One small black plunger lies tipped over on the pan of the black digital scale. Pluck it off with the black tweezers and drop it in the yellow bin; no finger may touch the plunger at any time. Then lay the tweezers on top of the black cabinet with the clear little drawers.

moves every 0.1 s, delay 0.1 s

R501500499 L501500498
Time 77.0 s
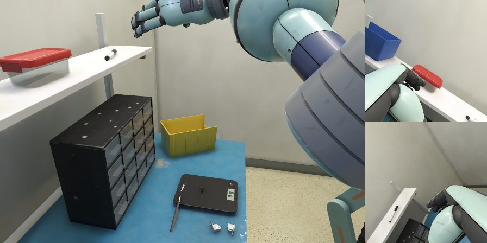C525 R577482447412539473482524595096t515488623i521606624m504606625r487607622e674489488 L488509399462544581591505540096t515512623i521394624m504394625r487393622e536516289

R501499498
Li501500500r500511501
Li502500500m501500500r500542494
Li502500500m502500500r502563467
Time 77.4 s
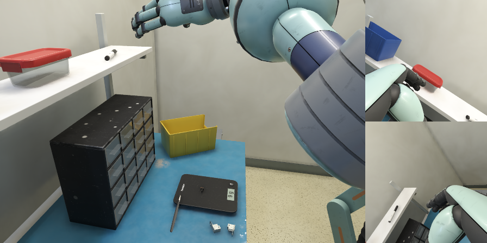C525 R577482447412539473482524595096t515488623i521606624m504606625r487607622e674490488 L488509399462544581591505540096t515512623i522395624m504394625r487412622e536516289

Lr503549448
Lr502521457
Lr501502478
hold
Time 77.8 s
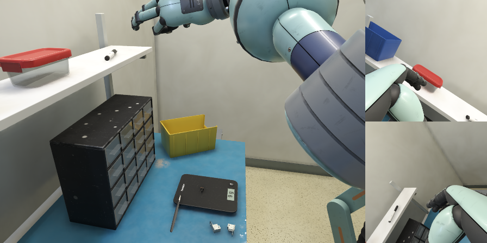C525 R577482447412539473482524595096t515488623i521606624m504606625r487607622e674490488 L488509399462544581591505540096t515512623i523394624m506394625r490461571e536516289

Li500502501r500499497
L501504498499502502500t500496501i500507501m500504500
L501511498498506504500t500493501i500510501m500507500
L502523498494512507500t500491501i501510500m500510500
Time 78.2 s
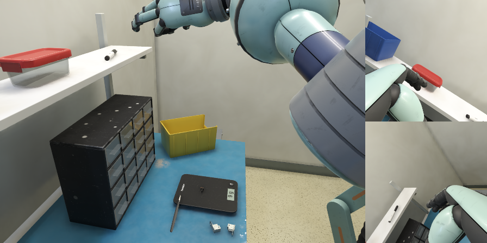C525 R576482447412539473482524595096t515488623i521606624m504606625r487607622e674490488 L488510400463544582592507538096t515510624i523400626m506396625r490460566e537516289

L504535497490518511500t500490500i501510500m500510500
L505546497486521514500t500490500i500510500m500511500
L506553498483522516500t500490500i500510500m500510500
L506557500481522517500t500490500i500510500m500511500
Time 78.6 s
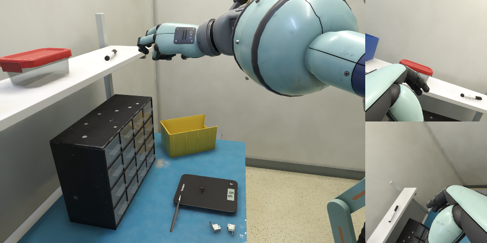C525 R577482447412539473481524595096t515488623i521606624m504606625r487607622e674490488 L490531399478555581595530505067t515495624i524415626m506412625r490459566e550513279

L506557501480521518500t500489500i500510500m500511500
L506559501479519518500t500489500i500511500m500511500
L506558501480517516500t500489500i500511500m500510500
L507559500482514514500t500490500i500508500m500510500
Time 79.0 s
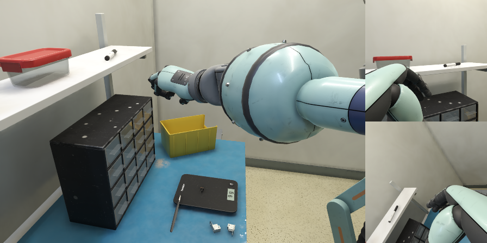C525 R576482447412539473482524595096t515488623i521606624m504606625r487607622e674490488 L493554400484571569583548470043t515484624i524427626m506424625r490459566e550515279

L508559500484510511500t500490500i500506500m501510500
L507559500486504508500t500492500i500504500m501505500
L507560500488499506500t500497500m500504500
L508560500490493504500i500502500m500501500
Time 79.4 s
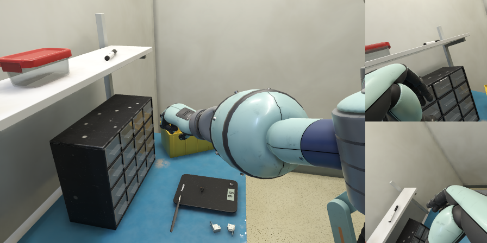C525 R577482447412539473482524595096t515488623i521606624m504606625r487607622e674490488 L496584400479583551571549449022t515472624i524435626m507434625r490459566e540522285

L509561500492487502500t500494499i499504499m500505499r500500499
L509562500494482502500t500499500i500500499m500501500r500501500
L508562501497479503500t500499500i500499500
L508561500500477505500
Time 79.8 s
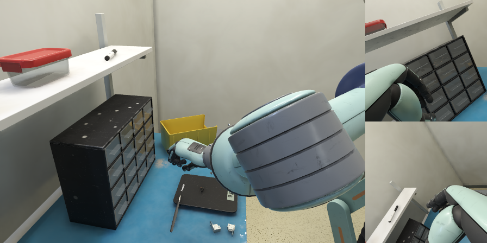C525 R577482447412539473482524595096t515488623i521606624m504606625r487607622e674490488 L499611400465586537579548463018t515470624i524437625m506437625r490460566e522533304

L508558500503476507500
L508550500504479508500r500499500
L507541500505484509500
L505530499504488507500
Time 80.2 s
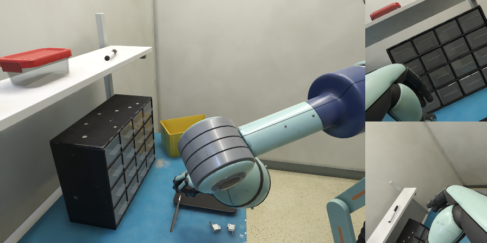C525 R576482448412539473482524595096t515488623i521606624m504606625r487607622e674489488 L502633400446579529580559490019t515470624i524436625m506436625r490460566e514554332

L504519498503492505500
L502510498502496503500
L501504499501498501500
hold
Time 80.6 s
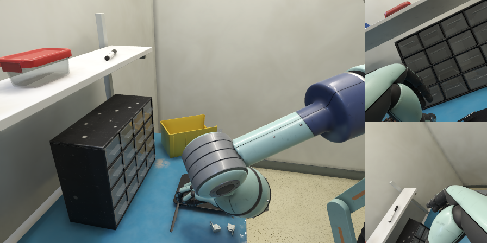C525 R577482447412539473482524595096t515488623i521606624m504606625r487607622e674489488 L503638400440575528578563498019t515470624i524436625m506436625r490459566e515562338

hold
hold
hold
hold
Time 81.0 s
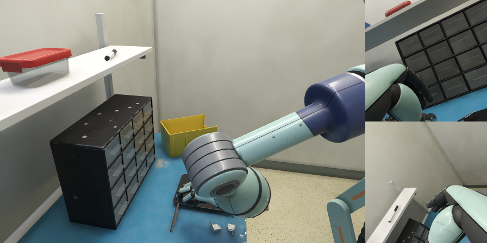C525 R577482447412539473482524595096t515488623i521606624m504606625r487607622e674489488 L503638400440575527578563498019t515470624i524436625m506436625r490459566e515562338

L501499498
hold
L501499498
hold
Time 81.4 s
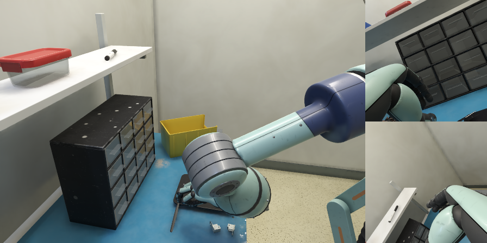C525 R577482447412539473482524595096t515488623i521606624m504606625r487607622e674490488 L503638399440575527578563498019t515470624i524436625m506436625r490459566e515562338

hold
L500502501
L498506503500501500500
L497511505500502500500
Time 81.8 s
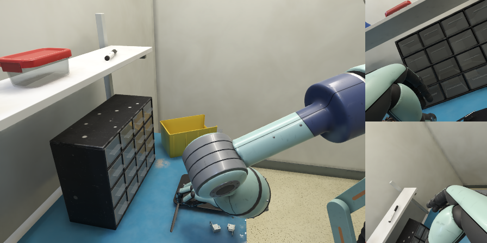C525 R577482447412539473482524595096t515488623i521606624m504606625r487607622e674489488 L503639400440575527578563498019t515470624i524436625m506436625r490459566e515562338

L496515507500502501500
L496518510500503500500
L495518510500503500500
L494516508
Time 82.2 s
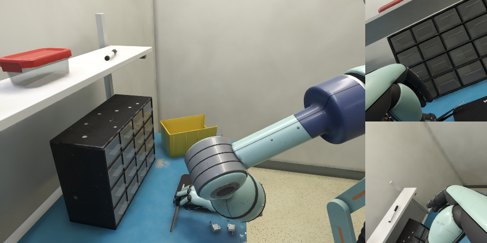C525 R577482447412539473482524595096t515488623i521606624m504606625r487607622e674489488 L500646404441575530577563495019t515470624i524436625m506436625r490459566e516565341

L493514507
L493510505
L495507504
L496504502
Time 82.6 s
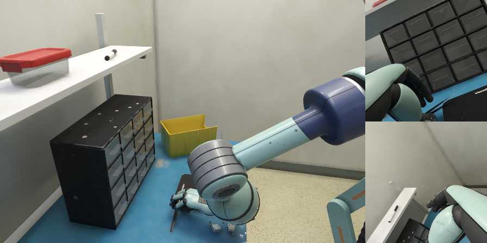C525 R577482447412539473482524595096t515488623i521606624m504606625r487607622e674489488 L497652407441575530577563494019t515470624i524436625m506436625r490459566e518569345

L497503500
hold
L501500499t500499500i500502500m500502500
L502500499i500501500m500501500
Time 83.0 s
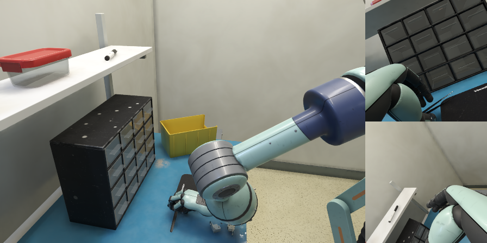C525 R577482447412539473482524595096t515488623i521606624m504606625r487607622e674489488 L496653407441575530577563494018t515470624i524437625m506437625r490459566e518570346

L503501499t500494499i500503499m500503499r500500498
Lt501490497i499505498m500505498r500500497
Lt501490497i499505499m500505498r500500497
Lr500500497
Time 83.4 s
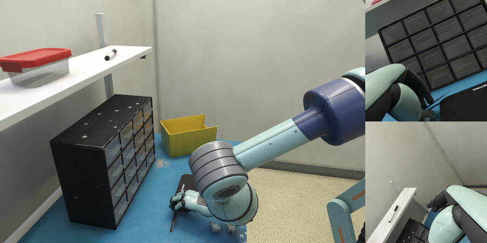C525 R577482447412539473482524595096t515488623i521606624m504606625r487607622e674489488 L497654407441575530577563494004t516461622i523441624m506442624r490459563e518570346

Lr500500497
Li500502500m500502500r500500497
Lt500498500r500500497
Lt500497500i500503499m500502500r500499497
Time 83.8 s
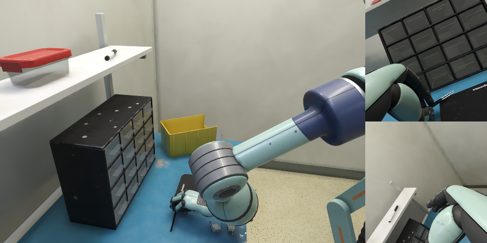C525 R577482447412539473482524595096t515488623i521606624m504606625r487607622e674489488 L497654407441575530577563494001t516459622i523443625m506443624r490459560e518570346

Li500503499m499503499r500499497
Lt500496499i500503499
Lm500503499r500499498
Lt500496499
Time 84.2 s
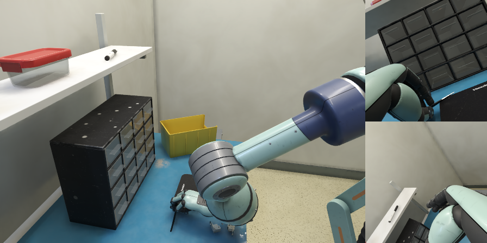C525 R577482447412539473482524595096t515488623i521606624m504606625r487607622e674489488 L497654407441575530577563494000t516458622i523444624m506444624r490458556e518570346

L500498499498501496500r500499499
L500497499497502490500i499503499
L498495500494504482500t500495498
L497495500492505475500e488467486
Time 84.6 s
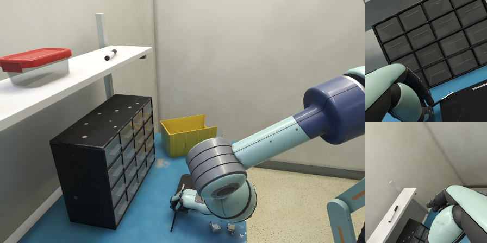C525 R577482447412539473482524595096t515488623i521606624m504606625r487607622e674490488 L497653407454584527585551489000t516458622i523444624m506444624r490457556e516564341

L498496500491506471500e489465485
L499497500492506472500t500496499e493472488
L499498500494504479500
L499499500496503486500
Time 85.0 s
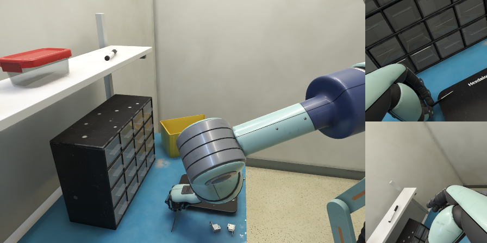C525 R577482447412539473482524595096t515488623i521606624m504606625r487607622e674490488 L497653407491598519597513479000t516458622i523444624m506444624r490457556e513551333

L500500499498502493500m500503499
Li500502500
Lt500499500i500501500m500501500
Lt500501500i500500499m500499500
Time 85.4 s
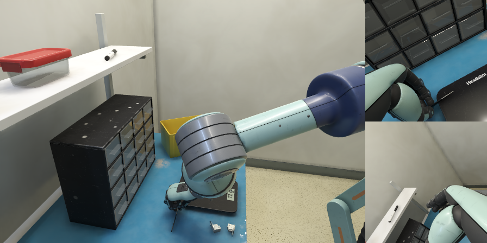C525 R577482447412539473482524595096t515488623i521606624m504606625r487607622e674490488 L497653407497598517597507477000t516458622i523444625m507444624r490457556e513549332

Li500499500
Lt500501500m500499500
Lt500501500i500499500m500499500
Lt500503500i500497500m500497500
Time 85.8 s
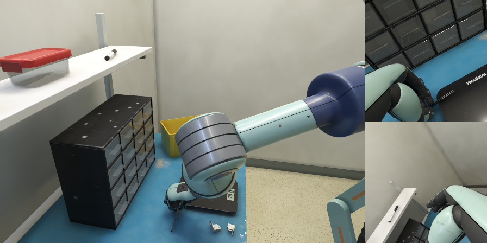C525 R577482447412539473482524595096t515488623i521606624m504606625r487607622e674490488 L497653407497598517597507477002t516460623i523442625m507443624r490457556e513549332

Lt500508500i500493500m500493500r500501503
Lt500509501i500493500r500501505
Li500496501m500496501r500501505
Li501499501r500501506
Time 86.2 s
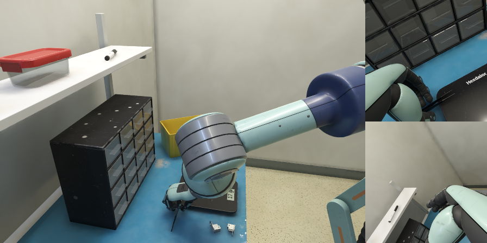C525 R577482447412539473482524595096t515488623i521606624m504606625r487607622e674490488 L497653407497599517597507477017t516468623i523435624m507436624r490458559e513549332

L500500495r500501505
L499501491t499501501r500501504
L497502484
L496503479
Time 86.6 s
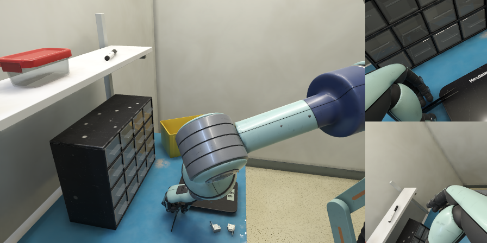C525 R577482447412539473482524595096t515488623i521606624m504606625r487607622e674490488 L497653405497599517597507477020t515471624i524435625m507435625r490460565e513549331

L496502479
L496502482
L497502486
L499501491
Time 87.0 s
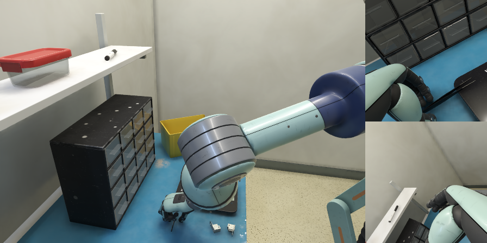C525 R577482447412539473482524595096t515488623i521606624m504606625r487607622e674490488 L494655397497599517597507477020t515471625i524435625m507435625r490460566e514548326

hold
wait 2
L500499499
L499499499t500497500i500502500m500502500
Lt500494500i500505500m500505500
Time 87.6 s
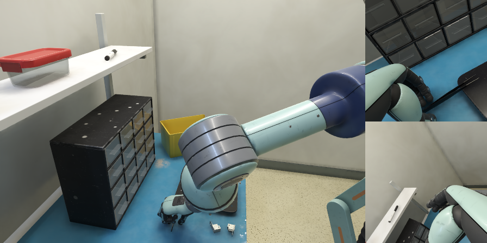C525 R577482447412539473482524595096t515488623i521606624m504606625r487607622e674490488 L494655396497599517597507477020t515471625i524435625m507435625r490460566e514547325

Lt500494500i500505500
Lt500494500i500506500m500505500
Lt500495500i500506500m500505500
Lt500495500i500506500m500505500
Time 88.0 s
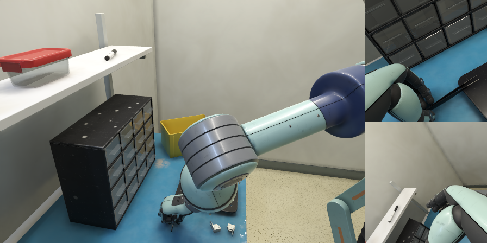C525 R577482447412539473482524595096t515488623i521606624m504606625r487607622e674490488 L494655396497599517597507477006t515463625i524442626m507442625r490460566e514547325

Lt500494500i500506500m500505500
Lt500497500m500505500
Lt500495498i499503499m499501499
Lr500500498
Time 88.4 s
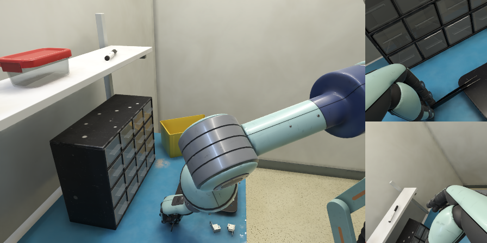C525 R577482447412539473482524595096t515488623i521606624m504606625r487607622e674490488 L494655396497599517597507477000t515461626i525446626m507446626r490460566e514547325

L501500499t501495498i499501499
Lr500500498
hold
hold
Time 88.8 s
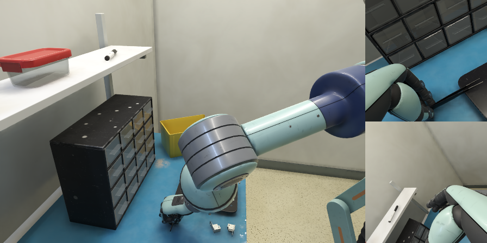C525 R576482447412539473482524595096t515488623i521606624m504606625r487607622e674490488 L494655396497599517597507477000t515460625i524446626m506445625r490460564e514547325

L501499499
L501496499
L502491499
L503485500498500500500
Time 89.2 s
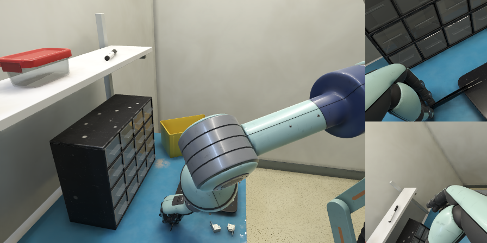C525 R577482447412539473482524595096t515488623i521606624m504606625r487607622e674490488 L494654396497599517597507477000t515460625i524446626m506445625r490460563e514547324

L506479501496500500500
L511472504490499501500
L516468508482498503500e492498524
L523469512474498503500e488503543
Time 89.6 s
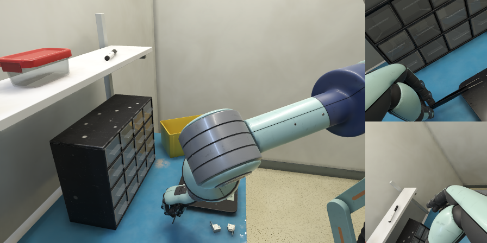C525 R577482447412539473482524595096t515488623i521606624m504606625r487607622e674489488 L497644397495600506597506478000t515460625i524446626m506445625r490460563e514543325

L527471513469498503500e487506559
L528477514468498503500
L526484513471498504500
L522492510476498503500
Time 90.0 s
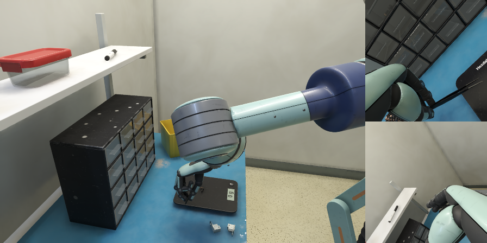C525 R576482447412539473482524595096t515488623i521606624m504606625r487607622e674489488 L507632402491593464598501479000t515460625i524446626m506445625r490460563e510546347

L517499507481498502500
L510505504489499502500
L505507501
L502504499
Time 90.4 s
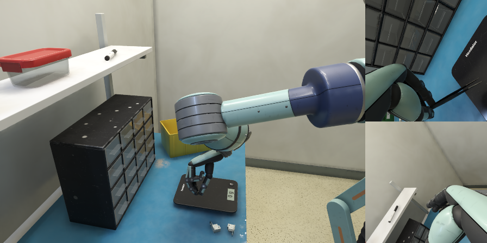C525 R577482447412539473482524595096t515488623i521606624m504606625r487607622e674489488 L513632404489582444598500481000t515460625i524446626m506445625r490460563e511550360

hold
hold
hold
L501501500500499500500t500497499i499503499r500499499
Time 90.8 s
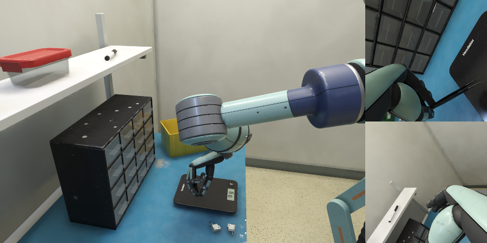C525 R577482447412539473482524595096t515488623i521606624m504606625r487607622e674489488 L513633404489582444598500481000t515460625i524446626m506445625r490460563e511550360

L500504500
L499507502500497500500
L499510503500496500500
L500511502500497500500
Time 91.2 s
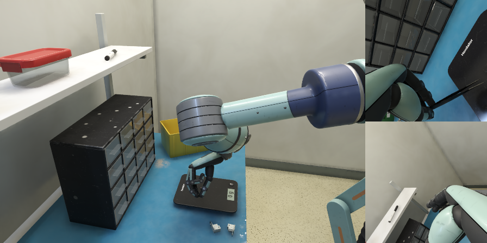C525 R577482447412539473482524595096t515488623i521606624m504606625r487607622e674489488 L513636405491582443599500484000t514461625i524446626m506445625r490459562e512552363

L500510501500498500500e504505515
L500507501
L500503500
L501501499
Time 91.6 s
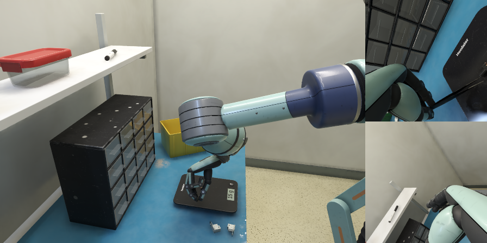C525 R577482447412539473482524595096t515488623i521606624m504606625r487607622e674489488 L513640406492582443599500486000t514461625i524446626m506445625r490459562e512553365

hold
hold
hold
L500499499
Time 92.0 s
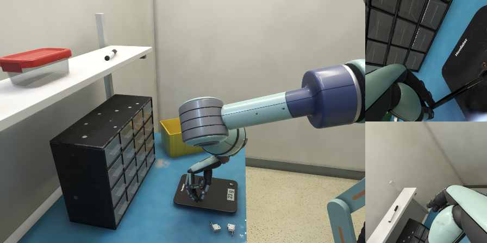C525 R577482447412539473482524595096t515488623i521606624m504606625r487607622e674489488 L513640406492582443599500486000t514461625i524446626m506445625r490459562e512553365

L499499500
L499499503
L500499505
L501499505
